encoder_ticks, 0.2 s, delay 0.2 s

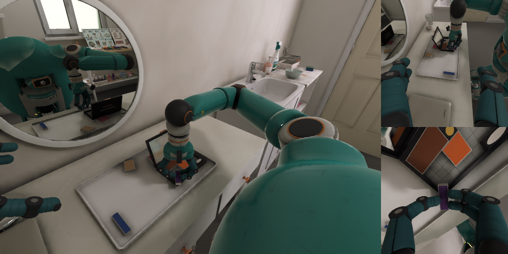R joints 98 66 -57 132 -89 96 46, 387 -142 818, 0 0 -100, -74 -67 0, 11, tips 0 -16 130, 12 13 131, -12 13 131. L joints 68 67 11 116 -59 89 -116, 429 169 1055, 7 -84 -54, -100 -3 -8, 126, tips 0 75 145, 12 -74 147, -12 -74 147. Torso joints 341. Base. Camera 125 177 1266, 49 -70 -52, -80 -59 4
3164,2798,1396,3550,1039,3142,2569,11,0,-16,130,12,13,131,-12,13,131,2819,2815,2179,3365,1378,3056,729,126,0,75,145,12,-74,147,-12,-74,147,341,0,0,2048

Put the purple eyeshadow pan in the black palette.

3104,2934,1420,3567,1046,3100,2866,0,0,-10,127,12,8,128,-12,8,129,2815,2814,2179,3366,1376,3056,727,126,0,75,145,12,-74,147,-12,-74,147,343,0,0,2048
